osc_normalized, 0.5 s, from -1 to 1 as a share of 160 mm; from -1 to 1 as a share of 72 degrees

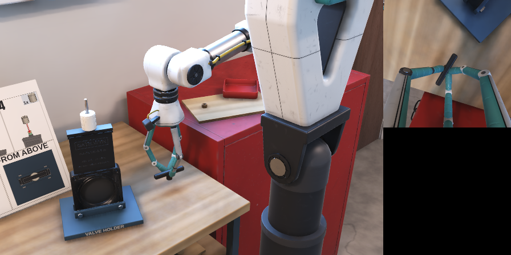R 401 -30 49, 0 0 -100, 98 -22 0, 8, tips 0 -14 199, 6 7 197, -4 7 197. Camera -363 602 691, 65 -61 -46, -69 -73 -1

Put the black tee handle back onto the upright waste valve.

[0.007, 0.046, 0.661, -0.001, -0.002, 0.503, 1.00, 0.000, 0.000, 0.000, 0.000, 0.000, 0.000, 0.000, -0.009, -0.001]
